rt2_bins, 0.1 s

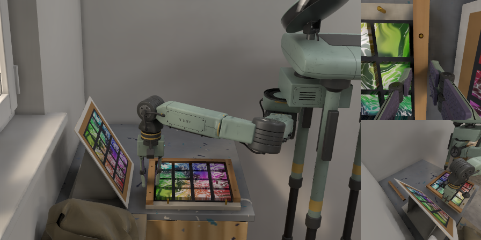R 671 191 51, 0 0 -100, 100 1 0, 28. Base. Camera 615 1656 847, -2 -93 -37, -100 1 3

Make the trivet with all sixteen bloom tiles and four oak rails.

0 128 128 130 128 128 128 177 128 128 128
